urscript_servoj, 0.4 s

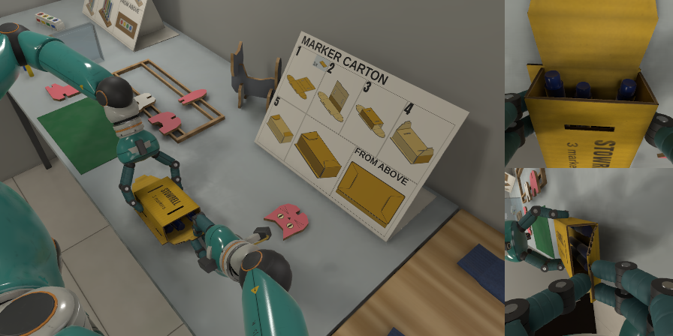R joints 114 110 -94 138 -31 30 -71, 381 -139 94, 9 84 -54, -8 -53 -84, 0, tips 0 -7 141, 12 10 144, -12 10 145. L joints 108 75 -74 129 -77 53 67, 401 50 35, -8 -53 -84, 99 -13 -1, 80, tips 0 50 145, 12 -48 147, -12 -48 147. Torso joints 305. Base. Camera 158 -535 712, 47 52 -71, 74 -68 -1
servoj([1.9953, 1.9135, -1.6478, 2.4126, -0.5460, 0.5253, -1.2335]) # right
rq_move(255) # right
set_thumb([0.000, -0.007, 0.141]) # right
set_index([0.012, 0.010, 0.144]) # right
set_middle([-0.012, 0.010, 0.145]) # right
servoj([1.8895, 1.3049, -1.2909, 2.2428, -1.3366, 0.9319, 1.1613]) # left
rq_move(93) # left
set_thumb([0.000, 0.050, 0.145]) # left
set_index([0.012, -0.048, 0.147]) # left
set_middle([-0.012, -0.048, 0.147]) # left
set_torso([0.305])
set_base([0.000, 0.000, 0.0000])

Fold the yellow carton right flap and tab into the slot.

servoj([1.9960, 1.9127, -1.6468, 2.4113, -0.5457, 0.5279, -1.2324]) # right
set_thumb([0.000, -0.007, 0.143]) # right
set_index([0.012, 0.008, 0.144]) # right
set_middle([-0.012, 0.007, 0.144]) # right
servoj([1.8902, 1.3029, -1.2932, 2.2429, -1.3417, 0.9337, 1.1650]) # left
rq_move(123) # left
set_thumb([0.000, 0.034, 0.145]) # left
set_index([0.012, -0.036, 0.147]) # left
set_middle([-0.012, -0.035, 0.147]) # left
set_base([0.000, 0.000, -0.0001])
